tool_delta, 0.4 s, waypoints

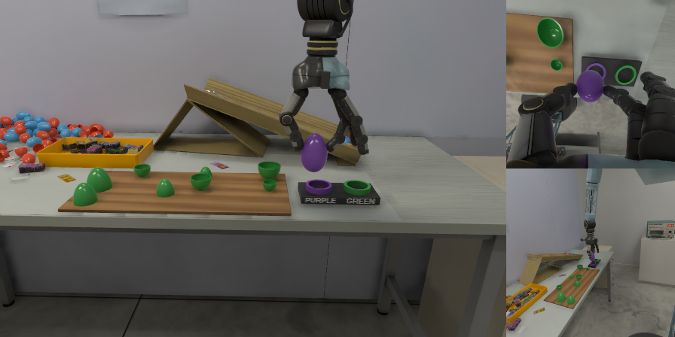R 136 222 756, 0 100 0, 100 0 0, 45, tips 0 -36 176, 30 95 176, 0 33 178, -30 95 176. Camera 355, 0 35 94, 100 -1 0

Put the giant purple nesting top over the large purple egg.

R499517500499500502485t500507499i500500500m500489498r500500500
